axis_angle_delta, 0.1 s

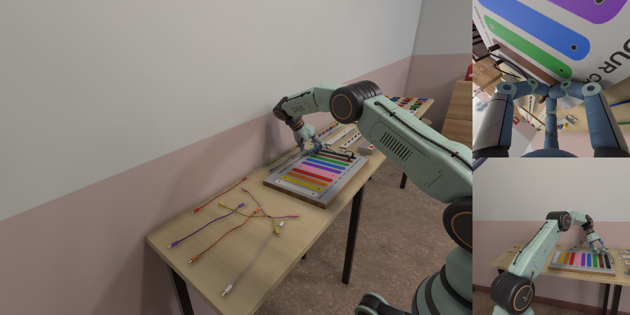R 501 -343 38, -39 -43 -81, 92 -24 -32, 3, tips 0 -11 133, 4 2 129, -10 6 133. Base. Camera 53 584 495, 66 -62 -42, -72 -69 -9

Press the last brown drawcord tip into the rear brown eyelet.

position: 0.1 -0.1 -0.2; rotation: 0.69 -0.72 0.00 1.8; gripper: 0.0; thumb: 0.0 0.8 -0.5; index: -0.2 -0.1 -0.1; middle: 1.0 -0.8 -0.8
base: 0.0 0.0 0.0
